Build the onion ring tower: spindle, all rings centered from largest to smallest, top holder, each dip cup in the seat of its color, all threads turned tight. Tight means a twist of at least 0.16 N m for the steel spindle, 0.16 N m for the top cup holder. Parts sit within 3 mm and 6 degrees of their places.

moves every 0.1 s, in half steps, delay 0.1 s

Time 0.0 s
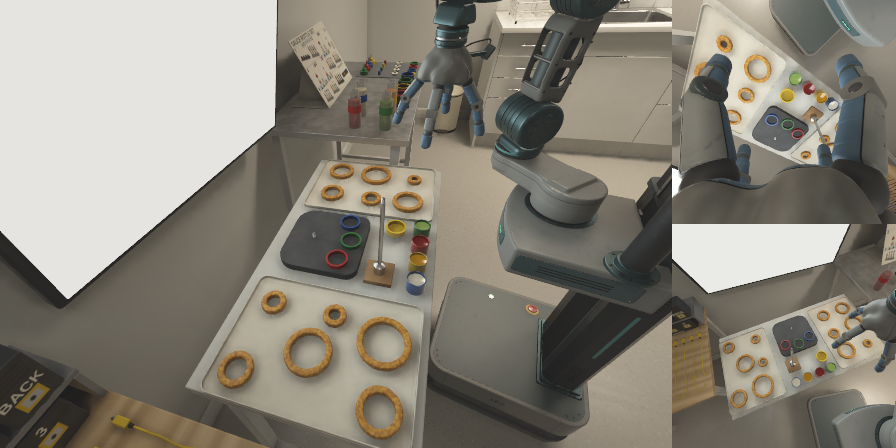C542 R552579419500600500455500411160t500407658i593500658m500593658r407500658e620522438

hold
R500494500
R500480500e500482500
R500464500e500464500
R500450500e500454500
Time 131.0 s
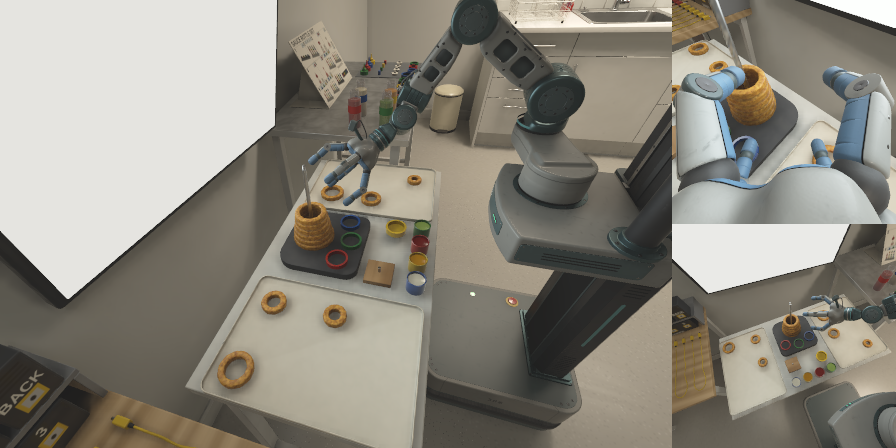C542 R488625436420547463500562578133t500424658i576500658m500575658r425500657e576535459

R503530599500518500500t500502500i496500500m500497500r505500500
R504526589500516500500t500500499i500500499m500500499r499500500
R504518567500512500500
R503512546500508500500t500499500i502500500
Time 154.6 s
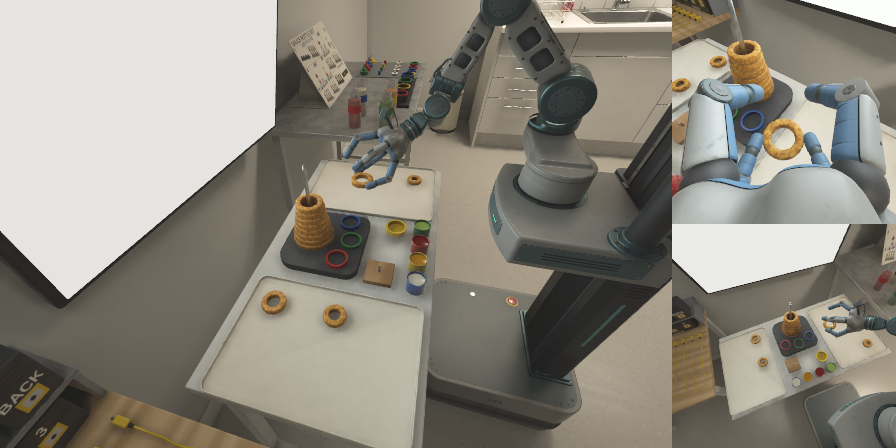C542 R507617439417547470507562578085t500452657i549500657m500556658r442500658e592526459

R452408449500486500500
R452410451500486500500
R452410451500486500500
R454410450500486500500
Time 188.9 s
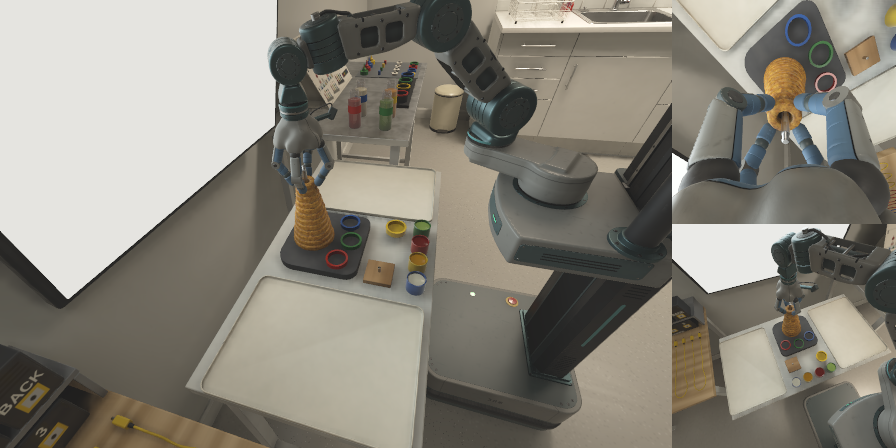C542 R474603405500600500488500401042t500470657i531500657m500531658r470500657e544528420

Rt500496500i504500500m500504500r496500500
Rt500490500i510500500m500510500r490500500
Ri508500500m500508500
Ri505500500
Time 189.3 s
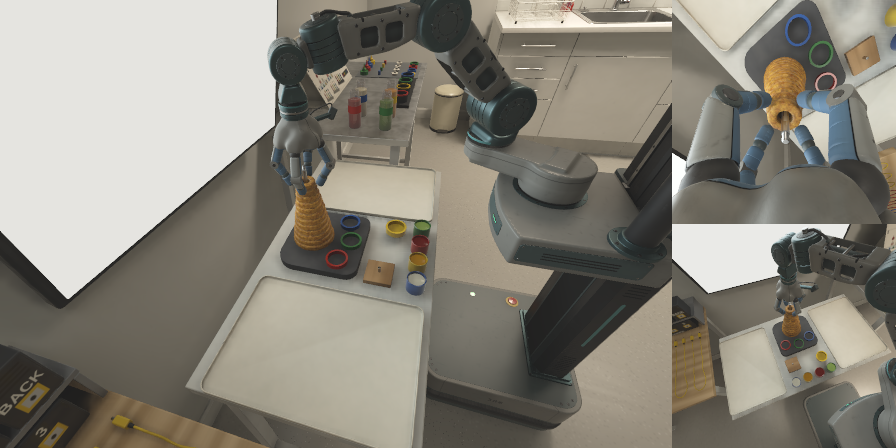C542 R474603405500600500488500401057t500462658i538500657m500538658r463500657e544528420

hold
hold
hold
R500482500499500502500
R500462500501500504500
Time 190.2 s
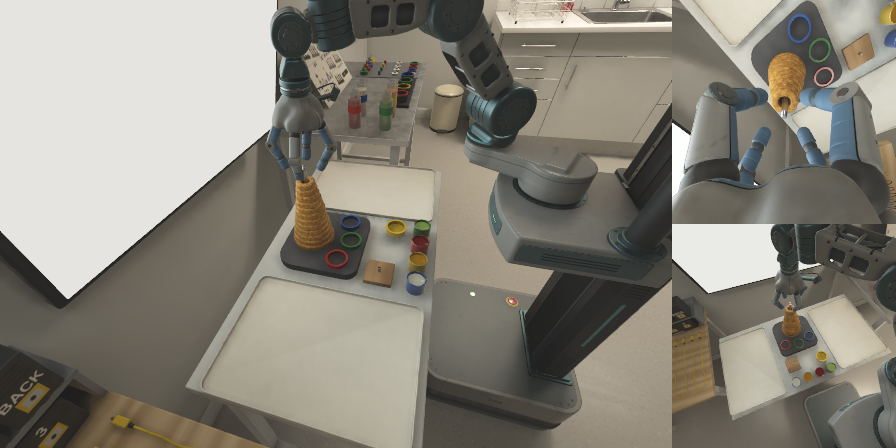C542 R475590405494600500489500401064t500459658i541500657m500541658r459500658e548524420

R570466506501484509500
R585492505504478508500t500498500i502500500m500502500r498500500
R590526505504476506500i502500500
R588552504503476503500t500498500i503500500m500502500r498500500
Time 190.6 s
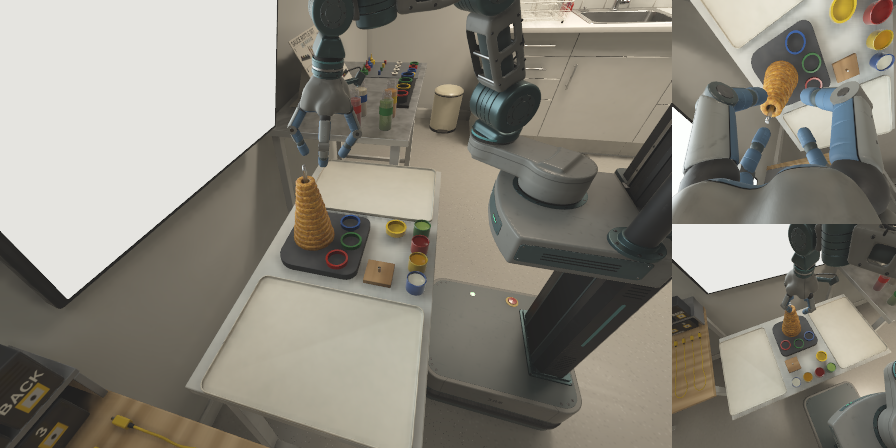C542 R490585406487599501502501400067t500457658i542500657m500543658r457500658e565516424

R579572505503476499500i502500500r498500500
R573580505503476497500t500498500i502500500m500502500r498500500
R566584505502478494500e529504515
R564586504501478492500t500498500i502500500m500502500r498500500
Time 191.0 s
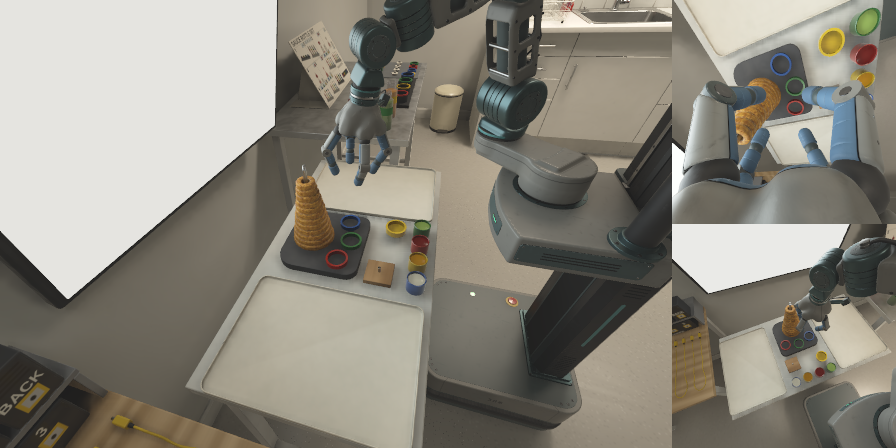C542 R506600407486599501520504402071t500455658i545500657m500545658r455500658e578512429

R565586508501478492500
R562588505501476492500t500498500i502500500m500502500r498500500
R561588507501476490500
R559586506501478490500t500498500i502500500m500502500r498500500
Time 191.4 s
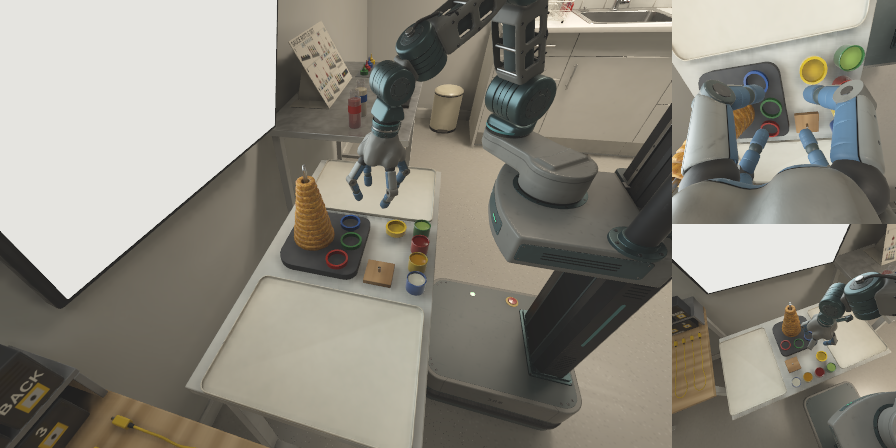C542 R519619408492600500536503407074t500453658i547500657m500546658r454500658e581514430

R555580507501480492500t500499500
R547570506501482492500
R537552505500486494500
R523534502499490496500
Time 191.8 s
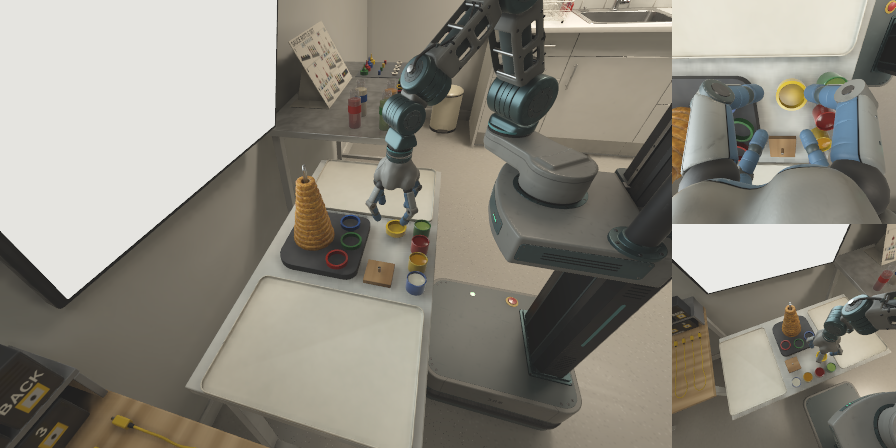C542 R530635409499600501549501413077t500452658i548500657m500548658r452500658e577516428

R513516500
hold
R500500500
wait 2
R499514502
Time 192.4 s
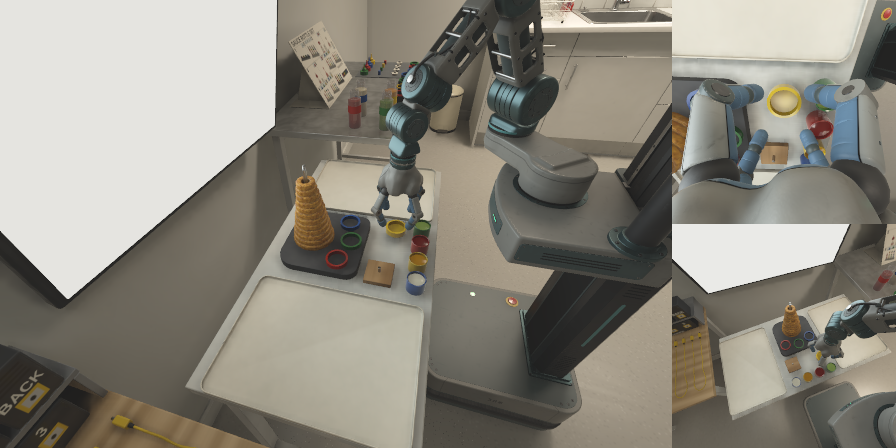C542 R533638409500600500552500414077t500452658i548500657m500548658r452500658e576518427

R500528500
R500542500
R500548500
R500542500e476524489
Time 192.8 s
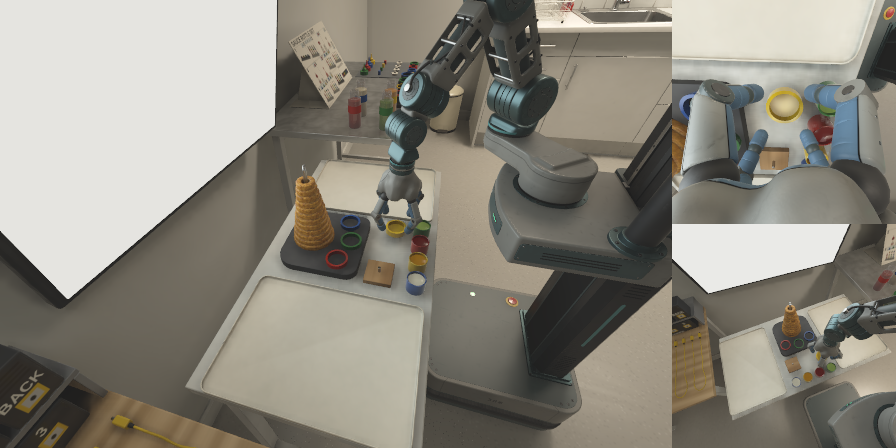C542 R533643410500600500552500414077t500452658i548500657m500548658r452500658e572520426

R500530500e489522494
R500516500e492510497
Re494500498
hold
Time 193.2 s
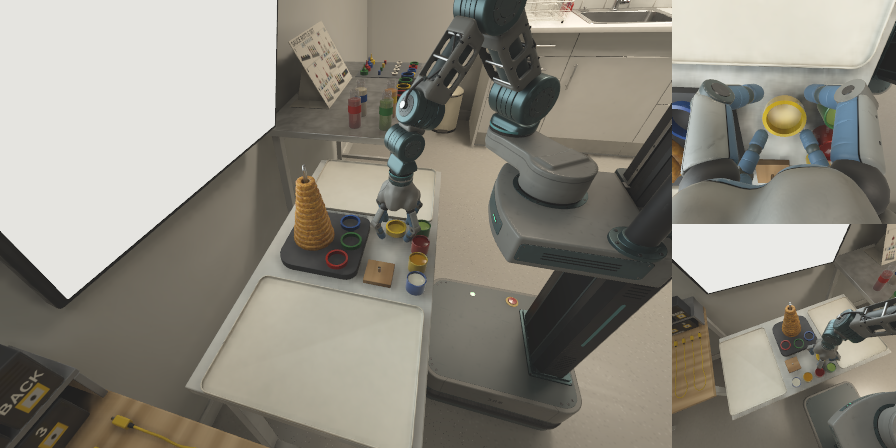C542 R533650410500600500552500414077t500452658i548500657m500548658r452500658e568524424

Rt500506500i494500500m500493500r506500500
Rt500512500i488500500m500487500r512500500
R500500500t500512500i488500500m500487500r512500500
Rt500513500i488500500m500487500r512500500
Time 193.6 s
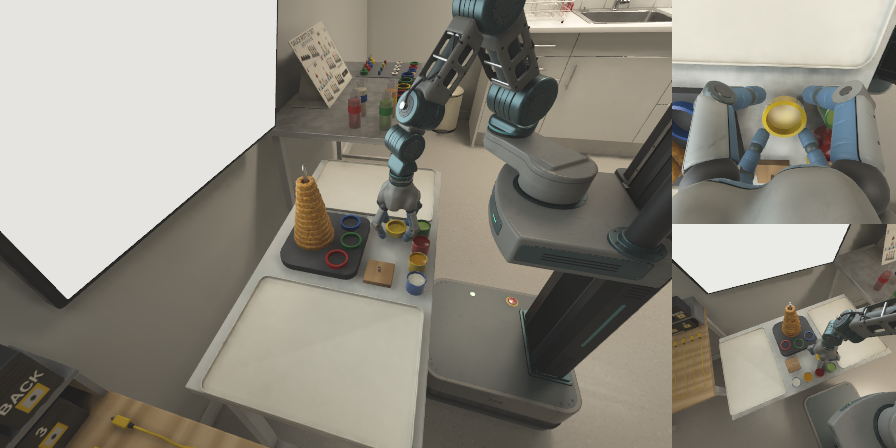C542 R533650410500600500552500414065t500458658i543500657m500542658r457500658e568524424

Rt500506500i490500500m500499500r505500500
Rt500503499i497500499m500495498r504500499
Rt500507497i490500496m500486495r511500496
Rt500512495i483500493m500479492r518500493
Rt500513495i481500493m500478492r519500493
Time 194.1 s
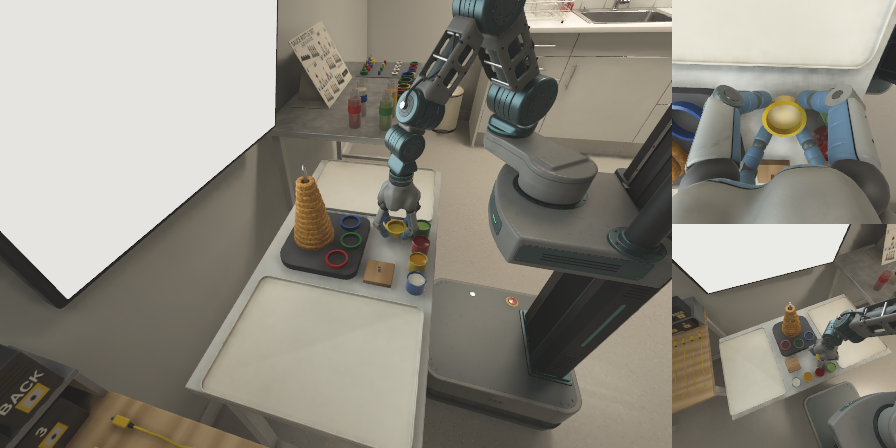C542 R533650410500600500552500414053t500465658i536500658m500536658r464500658e568524424

Rm500479492
Rr518500493
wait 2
R500482500
R498460499
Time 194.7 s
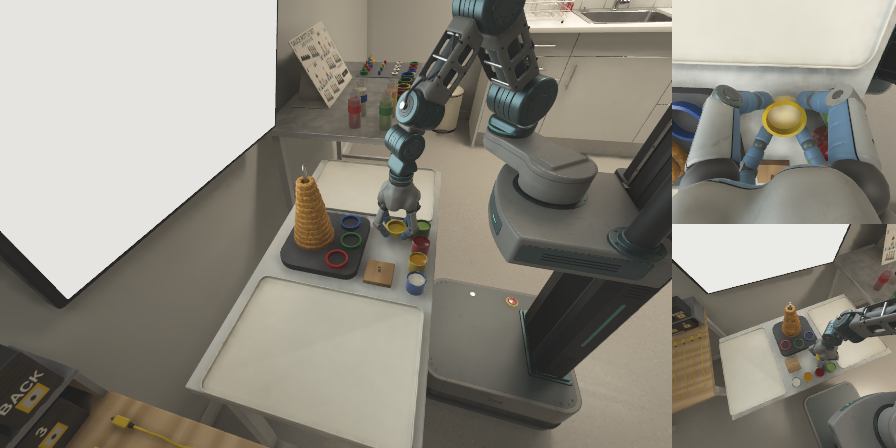C542 R533650410500600500552500414051t500465657i536500658m500536658r465500657e568524424

R487434500500494500500
R475418499498486499500
R458410498498474499500
R446408498500466500500
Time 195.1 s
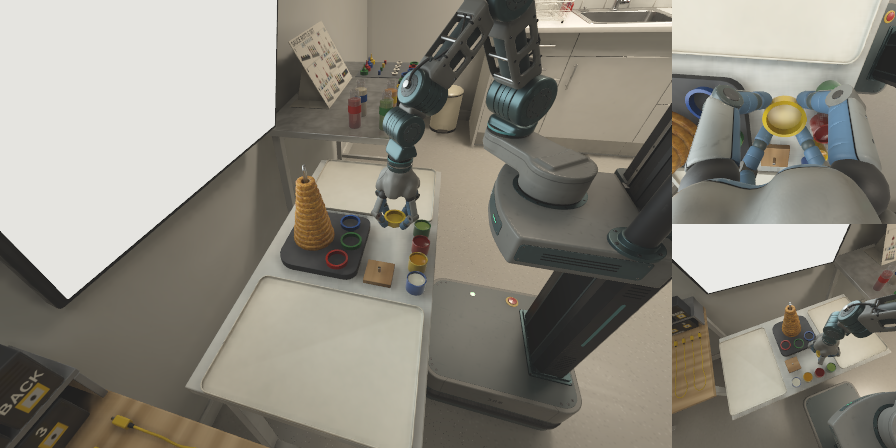C542 R530638409500600500556500417051t500465657i536500658m500536658r465500657e574518427

R436408496500464500500
R434408495500464500500
R434410495500462500500
R434410495500462500500
